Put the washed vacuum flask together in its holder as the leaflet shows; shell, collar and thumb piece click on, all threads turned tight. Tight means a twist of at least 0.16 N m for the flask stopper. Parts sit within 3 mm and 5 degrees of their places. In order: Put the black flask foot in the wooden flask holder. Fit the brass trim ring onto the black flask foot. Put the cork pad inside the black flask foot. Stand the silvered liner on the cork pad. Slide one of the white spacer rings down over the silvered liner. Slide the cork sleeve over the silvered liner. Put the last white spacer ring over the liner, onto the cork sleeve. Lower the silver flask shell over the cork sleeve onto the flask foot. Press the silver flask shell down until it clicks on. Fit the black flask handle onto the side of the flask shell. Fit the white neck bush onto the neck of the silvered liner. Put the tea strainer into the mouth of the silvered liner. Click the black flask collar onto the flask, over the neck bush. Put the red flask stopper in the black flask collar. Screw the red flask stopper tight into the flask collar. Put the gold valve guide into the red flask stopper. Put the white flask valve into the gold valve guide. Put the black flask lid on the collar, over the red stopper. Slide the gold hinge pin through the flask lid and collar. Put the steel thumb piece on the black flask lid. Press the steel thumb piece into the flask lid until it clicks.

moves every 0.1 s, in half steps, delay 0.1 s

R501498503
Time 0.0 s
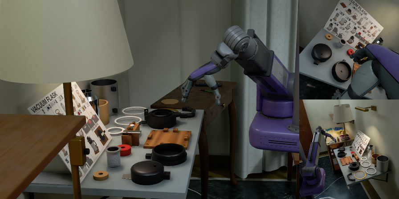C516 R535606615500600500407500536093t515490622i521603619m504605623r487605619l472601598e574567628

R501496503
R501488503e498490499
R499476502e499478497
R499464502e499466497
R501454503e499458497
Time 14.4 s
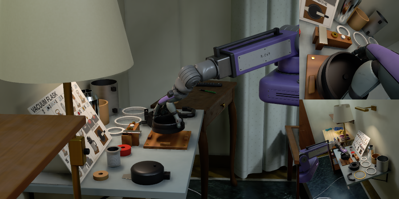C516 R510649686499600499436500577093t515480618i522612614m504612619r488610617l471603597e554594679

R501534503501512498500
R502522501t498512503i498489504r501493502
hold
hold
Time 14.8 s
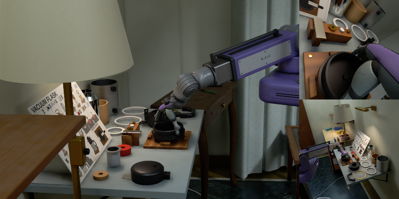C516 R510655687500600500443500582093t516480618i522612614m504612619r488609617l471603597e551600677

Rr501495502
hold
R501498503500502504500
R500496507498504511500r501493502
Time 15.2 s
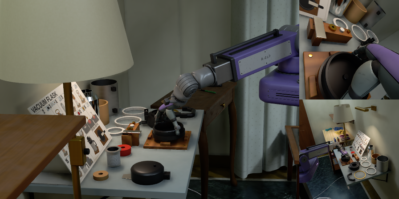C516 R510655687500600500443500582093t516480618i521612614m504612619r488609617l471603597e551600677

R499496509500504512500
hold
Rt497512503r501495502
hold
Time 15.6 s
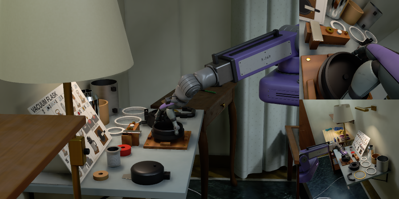C516 R509655688494600500445497583093t516480618i521612614m504612619r487609617l471603597e553601678

hold
R502500501
R502502501501502503500r501493502
R503510499
R503516499
R503520499i499488504r501495502
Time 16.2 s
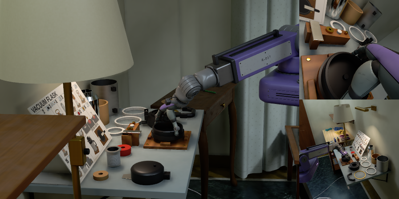C516 R509656688493600500445496584093t516480618i521612614m504612619r487609617l471603597e553602678

R502516501
hold
R503510502
Rt495512503r501492503
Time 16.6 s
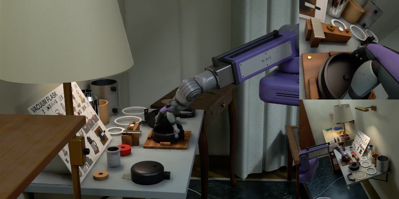C516 R509658688493600501445496584093t517480618i522612614m504612619r488610617l471603597e553603677

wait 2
R502500501
R502492501
R502484504
R502478504
hold
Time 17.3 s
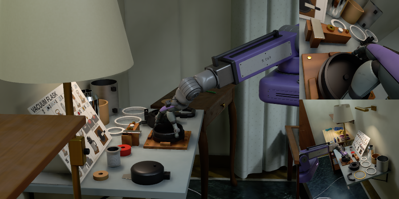C516 R509656688493600500445496584093t515480618i521611614m504612619r488609617l471603597e553601678

R501494503
hold
hold
hold
R502498501494498506500
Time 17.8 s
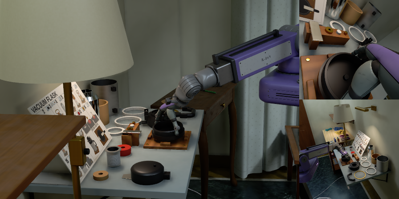C516 R509655688493600500445496584093t515480618i521611614m504612619r488609617l471603597e553601678

R502498501490498512500
hold
hold
hold
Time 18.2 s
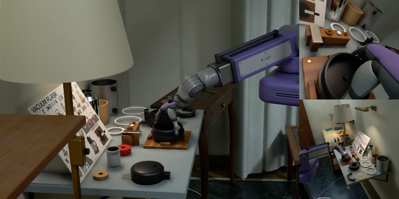C516 R509655688487599496445496583093t515480618i521611614m504612619r488609617l471603597e556601680

R502498501500500504500
R503500502500500507500
R504508500
R503516499
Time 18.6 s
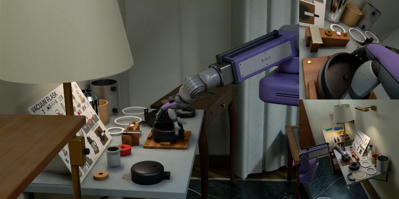C516 R509655688484599496445495583093t515480618i521611614m504612619r488609617l471603597e557602680

R500518500
R502516501
R503512502
hold
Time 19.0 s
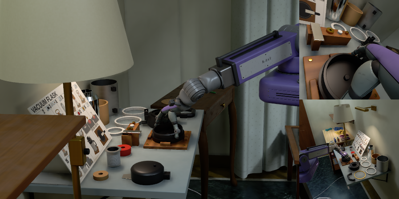C516 R509658688484599497445494583093t516480618i522611614m505612619r488610617l471603597e557604680

hold
R502500501
R502490504
R502484504
R502480504t498512503i499489504m500494501r500492503
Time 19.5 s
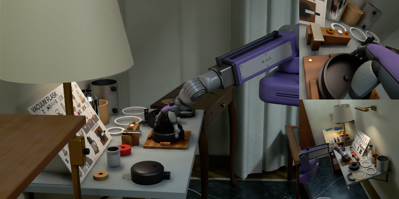C516 R509657688484599497445494583093t515480618i522611614m504612619r488610617l471603597e557604679

R501484503
hold
hold
hold
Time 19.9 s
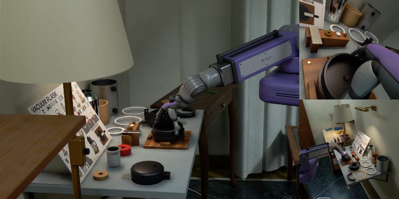C516 R509655688484599496445495583093t516480618i521611615m504612619r487609617l471603597e557601680

R502498501495500504500
R502500501493498507500
R502508501
R502518501
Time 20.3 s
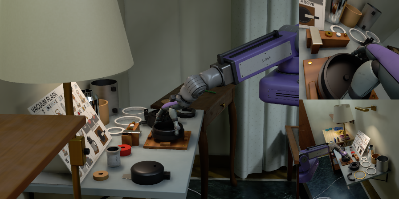C516 R509656688481598493444495583093t516480618i521611615m504612619r487609617l471603597e559602681

R503520499
R503516499t496512503r502492503
R502512501
hold
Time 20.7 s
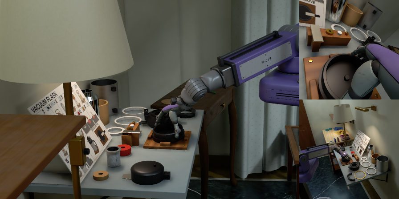C516 R509658688481598494444495583093t516480618i522611615m504612619r488611617l471603597e559604681

Ri498490503r500489504
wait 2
R500502500
R501492503
R501484503
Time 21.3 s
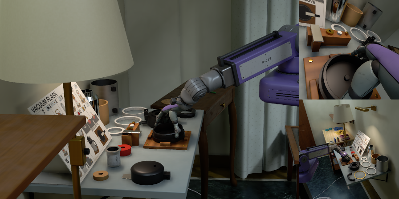C516 R509657688481598494444495583093t516480618i522611615m504612619r487610617l471603597e559604681

R501480503
R501484503i500494502m501494502r502491503
Rt497514503i500497502m501492503l500498501
Rl500498502
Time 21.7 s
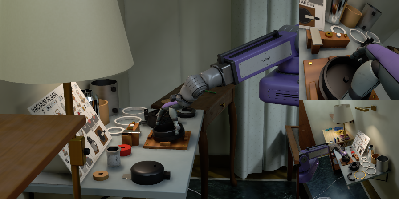C516 R509655688481598493444495583093t515482618i521602618m505612620r487609618l471603597e559601682

Ri500498501m500491502r502490503
hold
R499500502499498502500t500516503m499492502r501495502
R496502502496494502500
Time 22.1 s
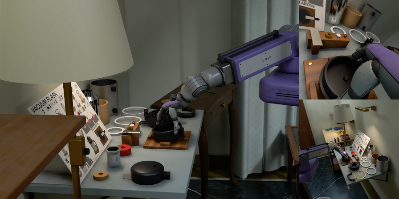C516 R509654688481598493444495583093t517486620i521600619m505609620r487610617l471601599e559601681

R494502501496494502500r501495502
Rt498514502
R496504502500498500500
hold
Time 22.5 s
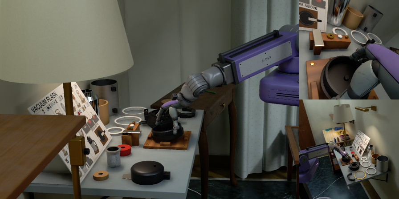C516 R509654687480598491442495581093t518488621i521600619m504608621r487611617l471601599e560601682

hold
Rt497507501m500497501r500497501
Rt500499500m500499500r499500500
Ri500501500m500501500r500501500
Rt500499499i500501499m500501499r500501499l500501499
Rt500500499i500502499m500502499r501501499
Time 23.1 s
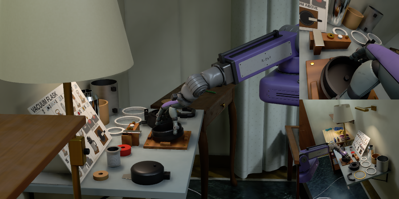C516 R509654687480598492442495581093t518486621i521600619m504607621r486612617l471601599e560601682

Rt500500499i500502499m500503499r500503498l500502499
Rt499497497i500506497m500507496r500505497l500504497
Rt499491495i500513494m500512493r501503496l501507495
Rt498486492i500517490m499514490r501508494l500511491
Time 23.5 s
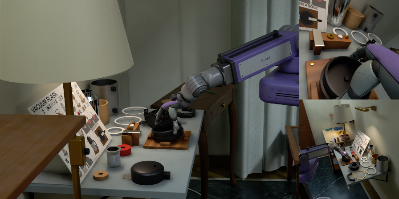C516 R508654687480598492442495581093t518484619i521603618m504611619r487615615l471603598e560601682

Rt494486486i500518488m500513490r501509491l499513489
Rt498492492i500512492m500506495r500506495
Ri500506496r500505495
Rt504499499r500502498l499503496
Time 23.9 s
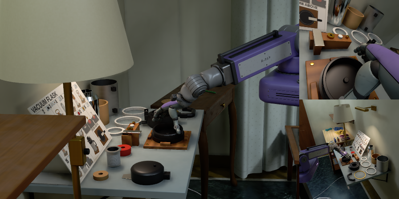C516 R508655688480598491442495581093t511470609i521623605m504626608r487624607l471616586e559602682

hold
hold
hold
R502502501506504490500
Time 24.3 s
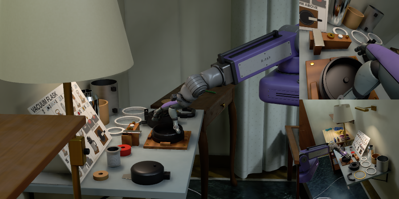C516 R508654688480598491442495581093t514470609i521624605m504626609r487626605l470619583e559602682

R501506498513508480500
R502510497517512473500
R502510497518512471500
R503512499514508478500
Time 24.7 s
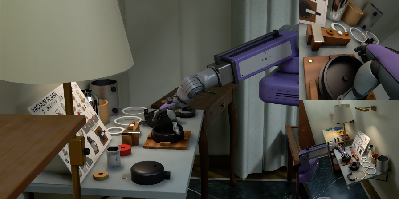C516 R509656687491600499445496583093t514470609i521624605m504626609r487626605l470619583e554602678

R503512499510504485500
hold
R502502501
R502500501500502500500
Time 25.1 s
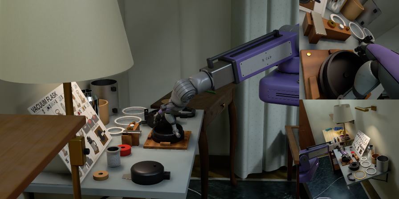C516 R510658687503600507448496585093t514470609i521624605m504626609r487626605l470619583e548603673

hold
hold
Rt501502504i500496503m500497503r500496503l501497504
Rt501505505i500495504m500496504r500495504l501496505
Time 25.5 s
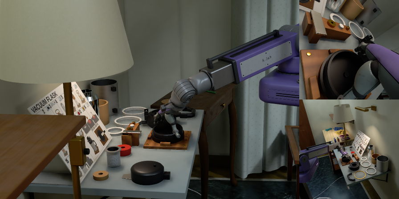C516 R510658687503600507449496586093t514470610i521624605m504625609r487625606l470619583e547604673

Rt501504505i500495504m500495504r500495504l501495505
Rt500505503i500495504m500495504r500496504l501495505
Rt500504502i501495504m500495504r500495504l501496504
Ri501500500m500495503r500495504l501496503
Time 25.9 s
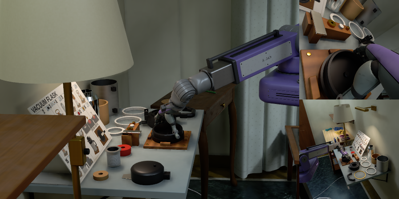C516 R510658687503600507449496586093t515474614i521619609m504620614r488620611l471613589e547604673

Rr500493504l500495504
Rt500502501i500501499m500500499r500493504
Rt500502500r500494504l500495504
Rt500504501r500499501l500495504
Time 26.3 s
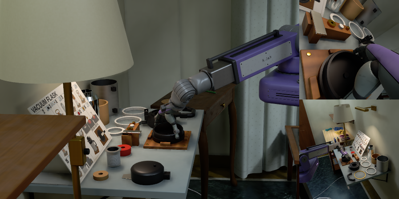C516 R510658687503600507449495586093t515478616i522619609m504617615r488613615l471608594e547604673

Rr500501499l500495504
Ri500498501l500504497
Rt500507503i500495502m500498501l500505496
R501498503t500514505i499492504m500496502r500499500
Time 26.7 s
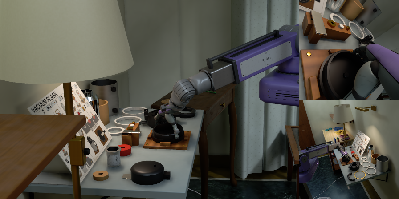C516 R510658687503600507449495586093t515481617i521617610m504618615r487614614l472608594e547604673

Rt500515505r500497501
Rt500515504i500493504m500495502
Ri500492504l500499501
Rr500498501
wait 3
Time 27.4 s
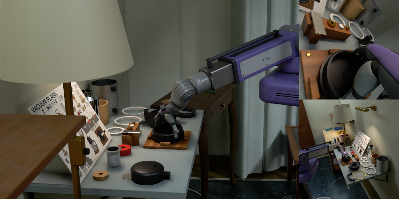C516 R509658687503600507449495586093t515484618i521616611m504616616r487614615l471608594e547603673

hold
R501502503
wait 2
R502500501501492503500
R503498499500486504500
R503498499501488503500r501497501
hold
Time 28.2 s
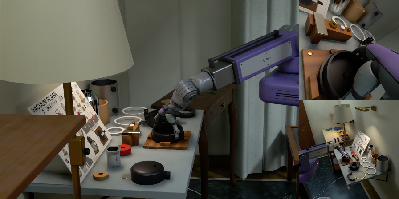C516 R510658687501600508443494582093t515484618i521616611m504616616r487613615l471608594e550604674

hold
hold
R502498501
R502500501497500501500
R503502502492500502500
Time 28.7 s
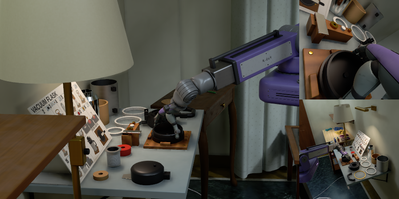C516 R510658687501600508443494582093t515484618i521616611m504616616r487613615l471608594e550604674

R502502504491502504500
R502502504492502502500
R501502503494500501500
R502504501494500501500
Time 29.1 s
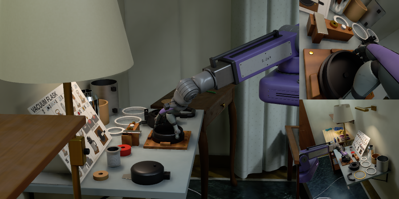C516 R510659687499600501443499582093t515484618i521616611m504616616r487613615l471608594e551603677

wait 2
Rt499510503i499495502m500497501r501498501
Rt500503501i500498501m500499500r500499500
Rt500499500i500501500m500501500r500501500
Ri500501500r500501499l500501499
Rt499499500i500501499m500501499r500501499l500502499
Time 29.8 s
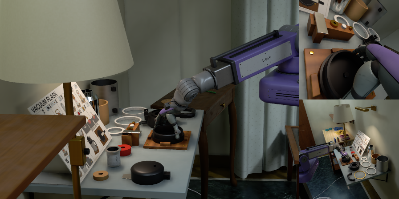C516 R510660687499600500444499583093t515482618i522618611m504618615r487615614l471608594e551604677

Rt498499500m500501499r500501499l500502498
Rt500497499i500503497m500503497r500503498l500503497
Rt500493497i500506495m500506495r500508495l499506494
Rt501491493i500505496r500508495
Ri500502498m500503498r500506496l499505495
Ri500499500l500503496
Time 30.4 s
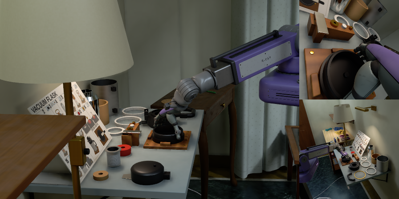C516 R510660687499600500444499583093t515475615i522623606m504623611r487621609l471615588e551604677

Rt500500498r500501499
R501496503
R501484503
R502470501
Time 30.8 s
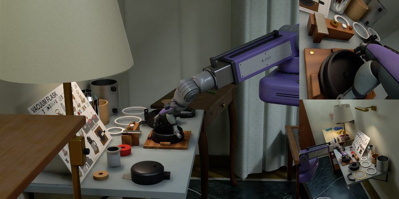C516 R510660687499600500444499583093t515471610i522622606m504624610r487624607l470618585e551604677

R502464501
R502466501
R501478503
hold
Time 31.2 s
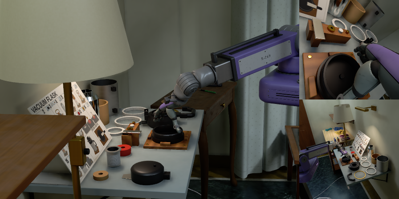C516 R510653687499600500444499583093t515471610i522622606m504624610r487624607l470618585e551598677

R502498501
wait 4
Rt500501502i498498503m500494503r500499500
Rt502506507i497492507m499467507r500481508l500494506
Rt502512510i495486510m500436498r500442506l503466518
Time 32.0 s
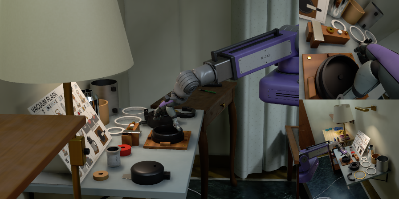C516 R510652687499600500444499583093t515472611i521621608m504621612r487623608l470618585e551598677

Rt502515509i496484509m501428482r502420485l507435511
Rt500512505i497488506m503445471r504429465l510425485
Rt500508502m502472476l508447472
Rt498503500r502487480
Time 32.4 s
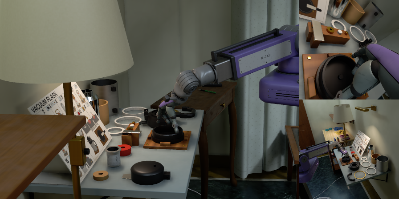C516 R510652687499600500444499583075t517486622i516606617m505548601r489545600l476557599e551598677

Rm500496495l502494487
Rt499500500r500499497l502498494
R501494503t500503500i500499501r500499497l502499496
R501476503t500506500i500496502
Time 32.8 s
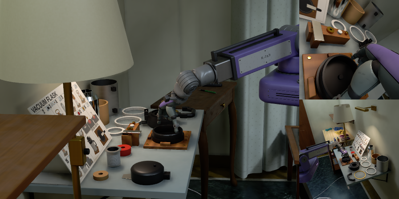C516 R510652687499600500444499583065t515490622i516603618m506536587r491532580l480533573e551598677

R501456510498498499500t500509500i500493502
R497450538t500510500i500491503
R493458571497498498500t500510499i499491502
R490478598497498498500t500511492i500492499
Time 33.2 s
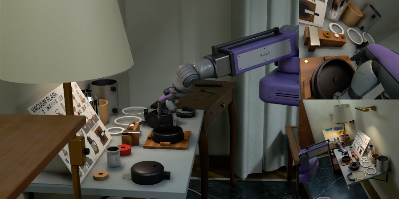C516 R510645690500600499443500582053t515498622i516597621m506536587r491532578l481532571e551592680

R490500610t500511487i500491492
R487510613498498499500t500509487i500490487
R488512616t501509490i501490485
R489512614498498499500t501510494i501490490
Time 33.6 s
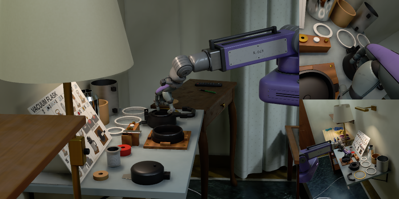C516 R507644711501600497442503581033t516512611i515585615m506536587r491532578l481532571e550590699

R489512614t501511496i501490495
R488512611500498500500t501511498i501490499
R487514613500498500500t501510499i501490500
R489514614498498499500t500503500i500499500
